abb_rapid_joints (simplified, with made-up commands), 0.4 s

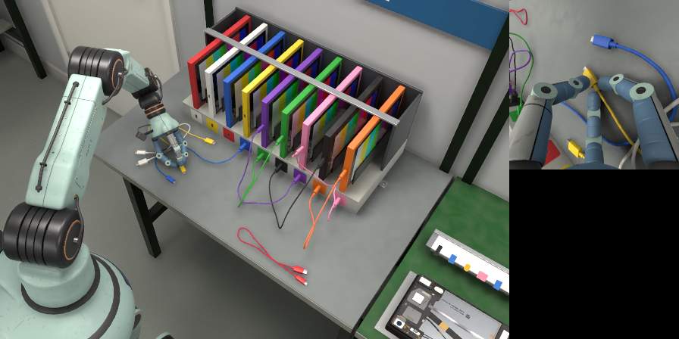R joints -29 59 77 -33 78 -22, 436 119 18, -24 -69 -69, 23 65 -73, 13, tips 0 -15 147, 12 7 146, -13 7 146. Torso joints 281. Base. Camera -179 -655 1205, 48 38 -79, 61 -79 -1
MoveAbsJ [-28.7,59.5,77.0,-33.0,78.4,-21.8], v10, fine, tool0;
g_MoveTo 13.0;
Set_thumb [0.0,-14.7,147.0];
Set_index [12.3,7.2,146.1];
Set_middle [-12.6,7.2,146.2];
Set_torso [280.8];
Set_base [0.0,0.0,0.0];

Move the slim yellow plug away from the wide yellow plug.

MoveAbsJ [-29.0,59.4,76.4,-32.8,79.1,-22.0], v10, fine, tool0;
g_MoveTo 14.0;
Set_thumb [0.0,-14.9,147.0];
Set_index [13.0,8.1,146.6];
Set_middle [-13.6,8.2,146.0];
Set_base [0.0,-0.2,0.0];
